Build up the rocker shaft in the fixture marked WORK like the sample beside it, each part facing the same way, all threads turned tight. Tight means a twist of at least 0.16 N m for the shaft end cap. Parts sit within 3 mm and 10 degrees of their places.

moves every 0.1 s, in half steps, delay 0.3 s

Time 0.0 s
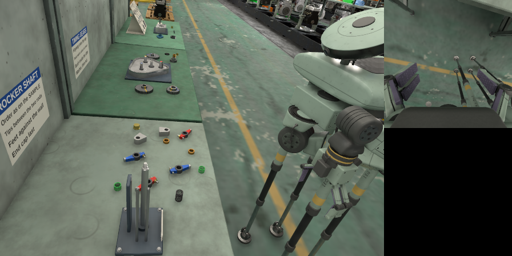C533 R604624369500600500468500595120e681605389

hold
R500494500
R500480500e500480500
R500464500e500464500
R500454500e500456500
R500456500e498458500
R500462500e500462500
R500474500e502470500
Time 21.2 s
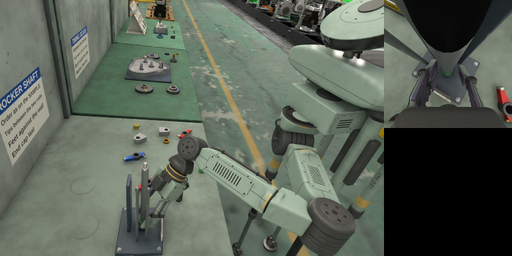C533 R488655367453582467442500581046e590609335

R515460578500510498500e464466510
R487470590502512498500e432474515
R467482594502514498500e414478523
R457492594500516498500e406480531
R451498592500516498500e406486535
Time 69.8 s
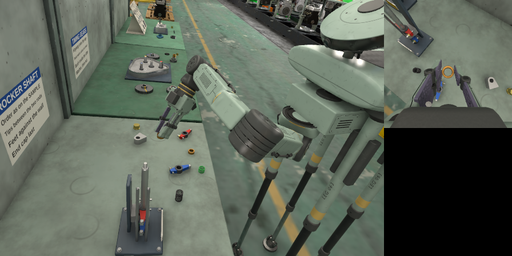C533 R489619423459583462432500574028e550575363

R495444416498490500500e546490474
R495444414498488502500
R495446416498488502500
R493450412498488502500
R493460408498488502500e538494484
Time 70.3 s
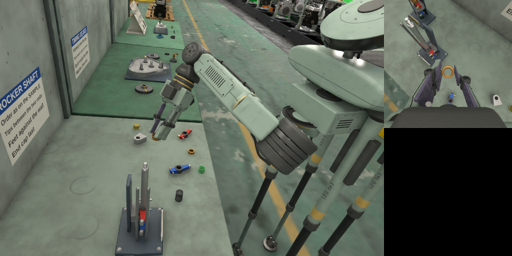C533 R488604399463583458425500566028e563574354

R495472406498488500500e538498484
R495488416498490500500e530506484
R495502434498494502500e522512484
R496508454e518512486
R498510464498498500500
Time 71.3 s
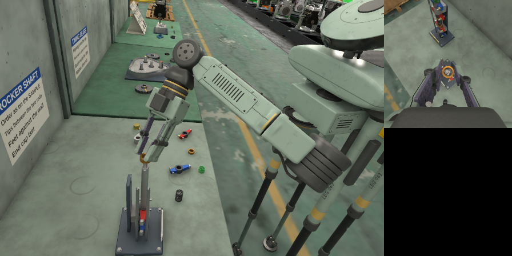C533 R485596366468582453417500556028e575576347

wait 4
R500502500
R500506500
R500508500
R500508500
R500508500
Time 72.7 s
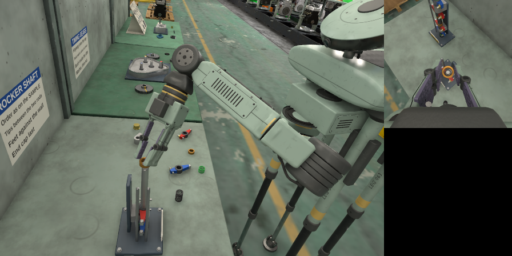C533 R485599365468582452417500556028e576578346

R500508500
R500510498
R500510500
R500510500
R500510500
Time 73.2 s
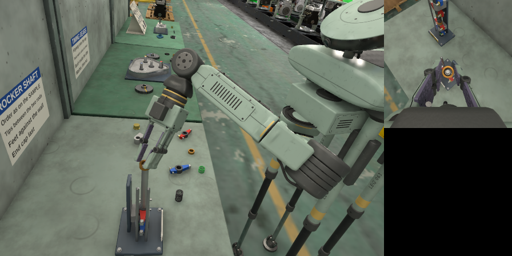C533 R485602366468582452417500556028e576579346

R500510500
hold
R500502500
hold
hold
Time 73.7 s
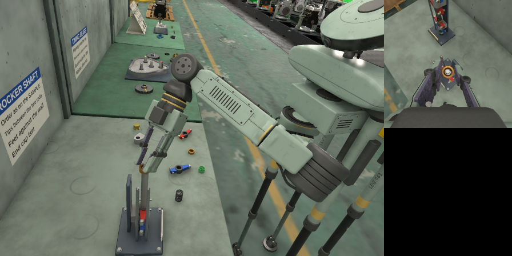C533 R485604366468582452417500556028e576581345

hold
R500508500e506498498
R500518500
R500530500
R500542500
R500550500
R500554500e504524490
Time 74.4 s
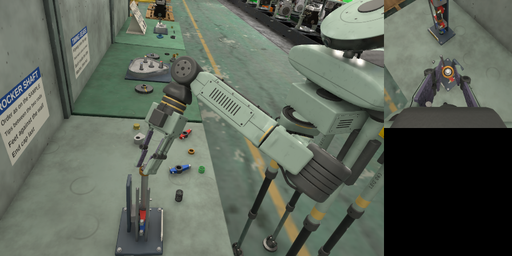C533 R485607366468582452417500556028e576582344

R500560500e504524490
R500558500e502526490
R500556500e502526490
R500558500e500526492
R500548500e502522492
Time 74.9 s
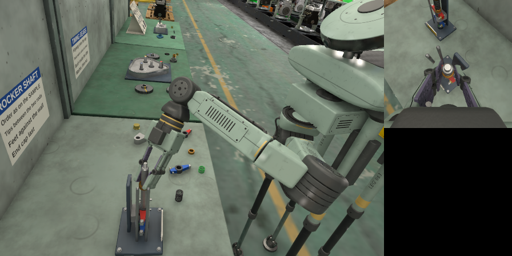C533 R485622365468582452417500556028e576589342

R500540500e502516494
R500528500e500514496
R500520500e500512496
R500512500e500506498
R500506500
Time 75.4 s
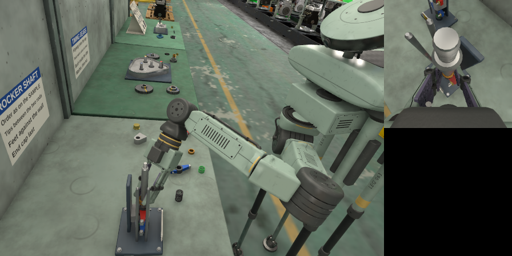C533 R485635365468582452417500556028e576594340

hold
hold
hold
R500500500500500502512
hold
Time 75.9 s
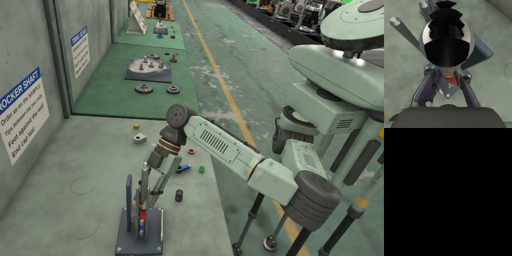C533 R485638365468582452417500556028e576595340

hold
hold
hold
hold
hold
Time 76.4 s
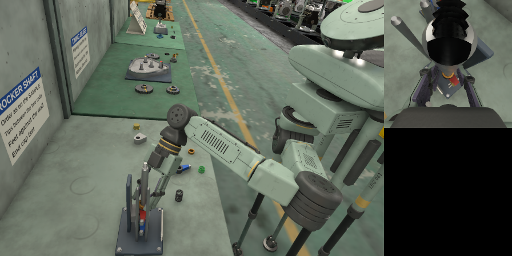C533 R485638365467582452417500556040e577595340

hold
R504488506
R510474514
R520466530
R530466544
R541474558e498468510
R549490564500498498500e504444518
R551522562e498458516
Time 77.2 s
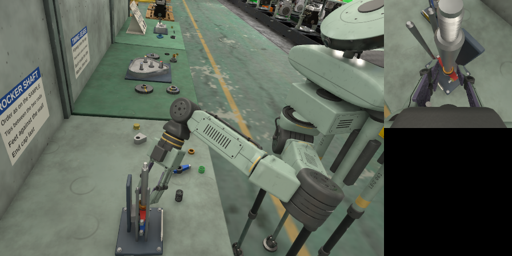C533 R488632370467582453417499556040e576592341

R548550554500496498500e488492506
R546564550502496500500e478510504
R544564548502496500500e474514504
R538554540
R530548532500498498500
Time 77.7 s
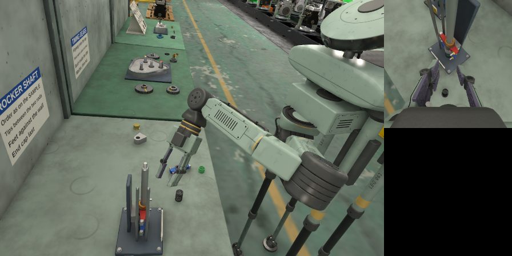C533 R501637387468582452416500555040e574586344

R520534522
R516526518502498500500
R510516510
R506510506
R504506504500500498500
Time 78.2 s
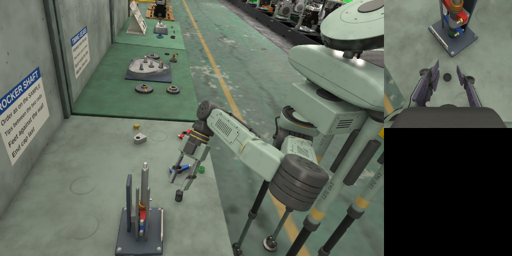C533 R510650396469582451415500553040e567589345

hold
hold
hold
hold
hold
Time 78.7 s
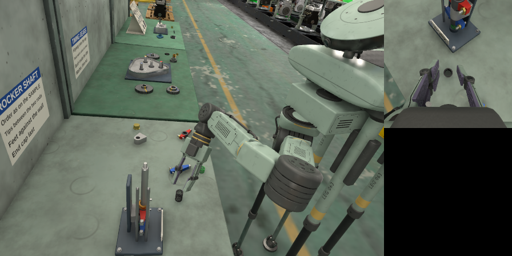C533 R511652397470582451415500552040e566590345

hold
R500508500
R498518500
R498528500
R500534500e492508502
R500534500
R500528500
R500520500
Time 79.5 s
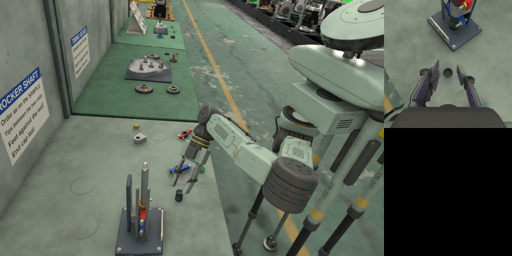C533 R511657397470582451415500552040e565592345

R500514500
R500508500
hold
hold
hold
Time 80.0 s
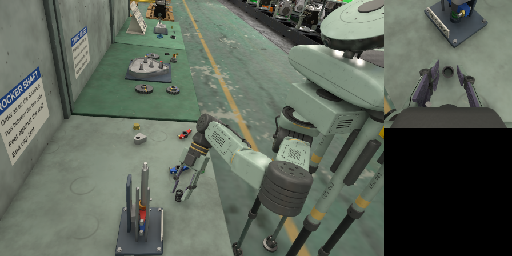C533 R511663397470582451415500552040e564594345

R500500500500500500460
hold
hold
hold
hold
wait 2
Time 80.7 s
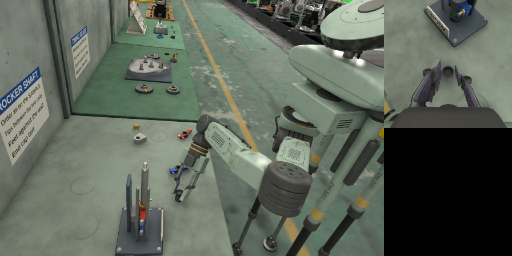C533 R511663397470582451415500552025e564594345

hold
hold
hold
R500486500
R498468500
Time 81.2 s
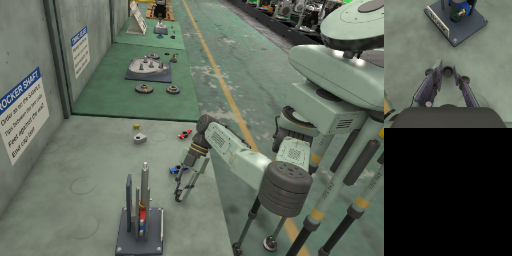C533 R511663397470582451415500552024e564594345

R496446496
R494430490e524464502
R488416484e532460498
R482408480500502500500e534464498
R480404476e532468500
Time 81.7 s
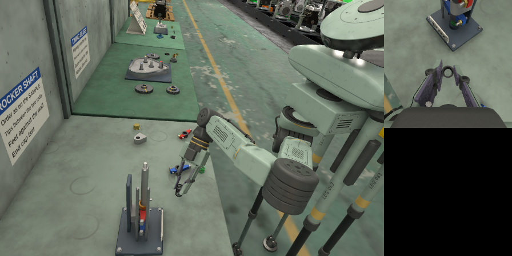C533 R510652396470582451415500552024e567589345

R478404474e528468502
R478406474498502500500e524470504
R478404472e520472506
R478404472498502502500e516472508
R476404474e512472508
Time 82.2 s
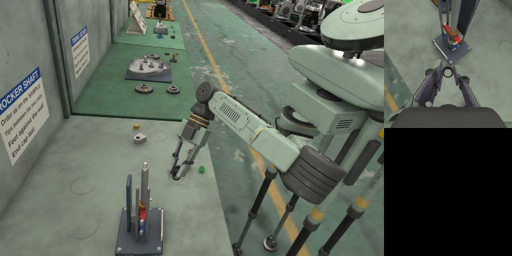C533 R505626390469582452416500554024e575581345

R476406472500502500500e506472512
R474414468e504474514
R462424456e502480510
R454442446498502502500e496490508
R454474446e496500500
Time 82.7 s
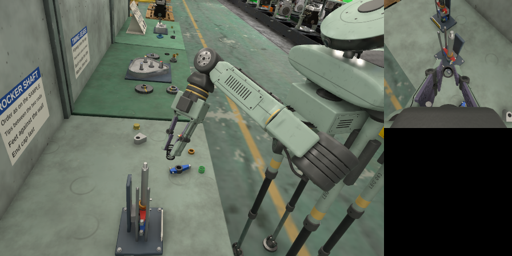C533 R498600382469583453417500555024e578573348

R458498450
R468510460
R478512472
R486510484
R490506490
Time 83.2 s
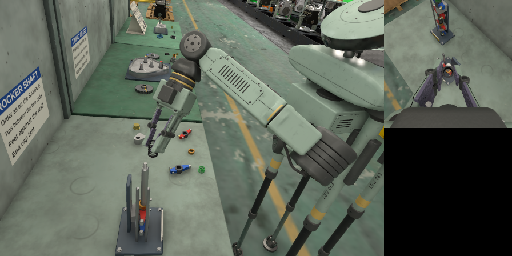C533 R487593368468582453417500556024e577573348

hold
R498502498
hold
hold
hold
